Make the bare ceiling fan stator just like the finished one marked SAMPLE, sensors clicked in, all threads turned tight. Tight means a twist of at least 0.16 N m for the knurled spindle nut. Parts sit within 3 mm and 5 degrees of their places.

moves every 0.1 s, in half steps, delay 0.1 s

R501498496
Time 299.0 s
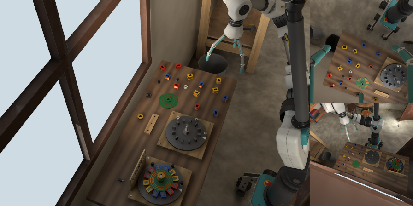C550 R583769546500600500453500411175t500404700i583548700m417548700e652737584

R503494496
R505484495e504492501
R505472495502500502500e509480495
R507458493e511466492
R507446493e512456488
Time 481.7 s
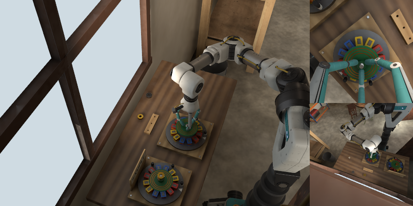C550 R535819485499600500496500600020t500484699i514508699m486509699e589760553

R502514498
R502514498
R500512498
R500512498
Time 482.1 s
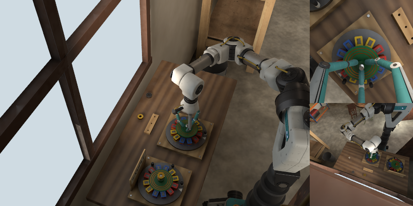C550 R535821485499600500496500600020t500484699i514508699m486509699e590761553

R500514498
hold
R503506496
hold
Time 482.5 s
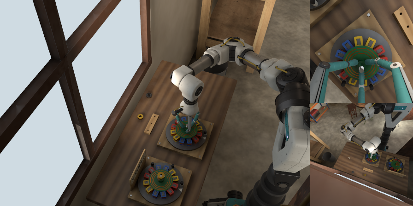C550 R535823485499600500496500600020t500484699i514508699m486509699e590762553

hold
hold
R500500498t500505499i491495497m508496497
Rt500501499i497499499m502499499
Rt500499500i501500500m499500500
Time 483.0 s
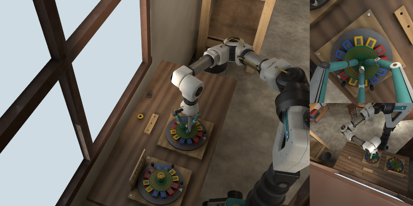C550 R535824485499600500496500600021t500483699i514508699m485509699e590762553

R502496498t500499500i501501500m499501500
Rt500498500i502501500m498501500
R502490498t500498500i502501500m498501500
R500470498t500496500i503502500m497502500
R502442502500502500500i503502500m497502500
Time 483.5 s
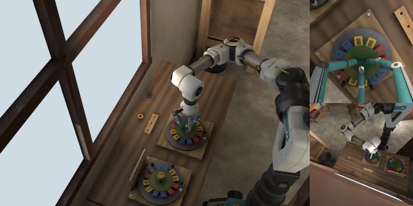C550 R535823485499600500496500600027t500480699i517510699m483510699e590761553

R503410523500504500500t500497500i503502500
R505390551500508500500i502501500m498501500
R506398594500510500500
R509422631500512500500
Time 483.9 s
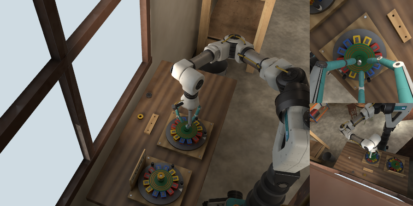C550 R535811489499600500499500600034t500477699i520512699m480512699e593755556

R511454657500514498500
R513476674500514498500
R514490678500514500500
R514496680500514500500
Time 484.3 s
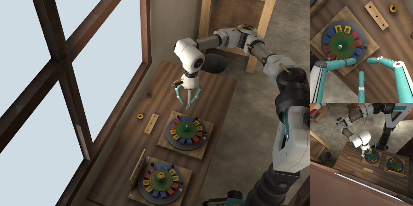C550 R536803513500600500506500600035t500477699i521512699m479512699e610747563

R514496680502512500500
R514500680502512500500
R513518676502512500500
R512540666502514500500
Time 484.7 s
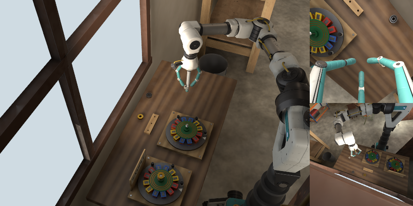C550 R538804540500600499512501599035t500477699i521512699m479512699e623742566

R510572635502514500500
R510596598502512500500
R507606560502510500500
R506602531
